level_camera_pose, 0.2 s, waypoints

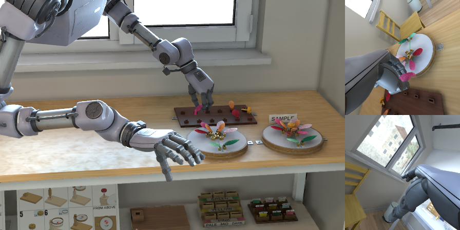R 37 678 1217, 60 71 -36, 59 -70 -40, 96, tips 15 -12 123, 26 105 124, 5 106 125, -16 106 122, -40 102 103. L 117 826 1946, 11 97 24, -68 -10 73, 21, tips 15 -28 124, 22 -64 125, 5 -65 125, -12 -42 56, -28 -39 52. Base. Camera 930, 1 41 91, 100 -2 0
R509670554560571464559430460096t500500500i500500500m500500500r500500500l500500500 L529707737511597524432490573021t500500500i500500500m500500500r500500500l500500500 B500500500

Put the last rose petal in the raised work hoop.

R509669554560571464559430460096 L533707731514597521454487588006t502478493i499511496m500511496l500501501
